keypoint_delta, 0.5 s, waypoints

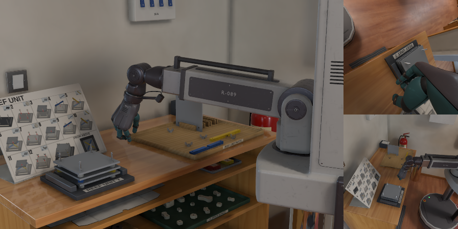R -146 480 1563, 6 77 63, -59 54 -60, 23, tips 15 28 122, 24 67 123, 6 67 123, -8 31 78, -18 32 70. Base. Camera 627, 0 25 97, 100 1 0

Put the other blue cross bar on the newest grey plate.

R571509639547539428527517462t500500500i500500500m500500500r500500500l500500501 B500500500
